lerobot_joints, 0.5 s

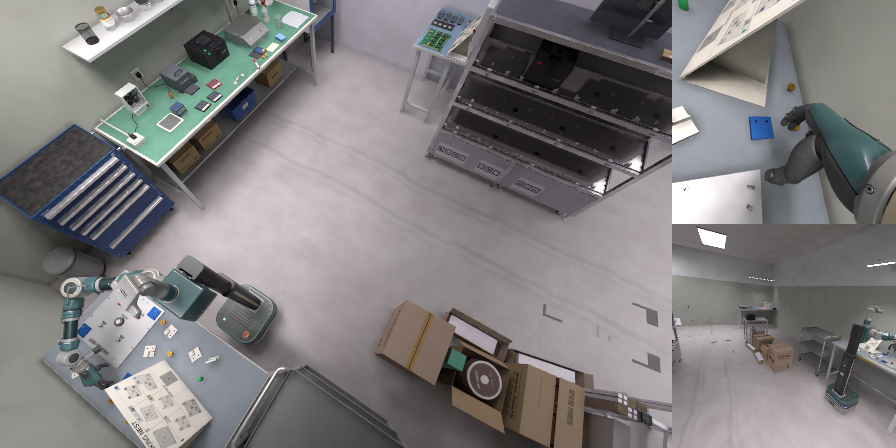R joints 96 56 -111 92 115 -43 -37, 567 -179 953, -1 -1 -100, 49 87 -1, 76, tips 15 1 124, 24 92 125, 6 92 125, -10 40 66, -21 39 60. Torso joints 721. Base. Camera -134 765 2585, -36 -21 -91, -52 85 1
{"j1.pos": 96.3, "j2.pos": 55.7, "j3.pos": -110.9, "j4.pos": 92.4, "j5.pos": 114.7, "j6.pos": -42.7, "j7.pos": -36.5, "grip.pos": 79, "thumb_x.pos": 15.2, "thumb_y.pos": 1.3, "thumb_z.pos": 124.4, "index_x.pos": 23.9, "index_y.pos": 92.0, "index_z.pos": 125.3, "middle_x.pos": 6.4, "middle_y.pos": 92.5, "middle_z.pos": 125.2, "ring_x.pos": -9.8, "ring_y.pos": 39.9, "ring_z.pos": 66.1, "little_x.pos": -21.0, "little_y.pos": 38.8, "little_z.pos": 60.1, "t1.pos": 721.4, "forward.pos": 0.0, "left.pos": 0.0, "turn_left.pos": 0.0}

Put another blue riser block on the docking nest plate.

{"j1.pos": 87.9, "j2.pos": 42.2, "j3.pos": -102.5, "j4.pos": 77.3, "j5.pos": 127.3, "j6.pos": -59.3, "j7.pos": -70.8, "grip.pos": 79, "thumb_x.pos": 15.2, "thumb_y.pos": 1.4, "thumb_z.pos": 124.5, "index_x.pos": 23.9, "index_y.pos": 91.9, "index_z.pos": 125.3, "middle_x.pos": 6.5, "middle_y.pos": 92.3, "middle_z.pos": 125.2, "ring_x.pos": -9.9, "ring_y.pos": 40.0, "ring_z.pos": 66.2, "little_x.pos": -20.7, "little_y.pos": 38.7, "little_z.pos": 60.0, "t1.pos": 721.3, "forward.pos": -0.1, "left.pos": 0.1, "turn_left.pos": 0.0}
